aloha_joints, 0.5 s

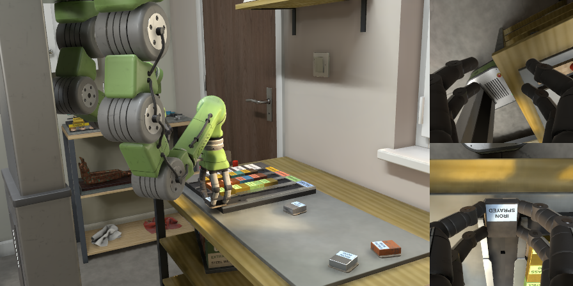R joints -36 -10 27 99 113 156 64, 359 5 50, 0 0 -100, 8 100 0, 34, tips 19 -24 146, 18 26 146, -18 26 146, -18 -25 146. L joints 42 -28 81 60 119 149 -135, 358 444 132, 0 0 -100, 84 -54 0, 58, tips 18 38 147, 18 -37 147, -18 -37 147, -18 36 147. Torso joints 732. Base. Camera -228 -1062 498, 47 85 -23, 87 -49 -4
[0.725, -0.497, 1.417, 1.055, 2.077, 2.600, -2.359, 0.46, 0.018, 0.038, 0.147, 0.018, -0.037, 0.147, -0.018, -0.037, 0.147, -0.018, 0.036, 0.147, -0.626, -0.177, 0.466, 1.731, 1.979, 2.719, 1.109, 0.27, 0.019, -0.024, 0.146, 0.018, 0.026, 0.146, -0.018, 0.026, 0.146, -0.018, -0.025, 0.146, 0.732, 0.000, 0.000, 0.000]

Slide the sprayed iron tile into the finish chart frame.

[0.726, -0.498, 1.418, 1.056, 2.077, 2.600, -2.360, 0.46, 0.018, 0.037, 0.147, 0.018, -0.037, 0.147, -0.018, -0.037, 0.147, -0.018, 0.037, 0.147, -0.535, -0.021, 0.406, 1.607, 2.046, 2.641, 1.084, 0.16, 0.019, -0.008, 0.141, 0.018, 0.001, 0.137, -0.018, 0.000, 0.137, -0.018, -0.001, 0.137, 0.732, 0.000, 0.000, 0.000]
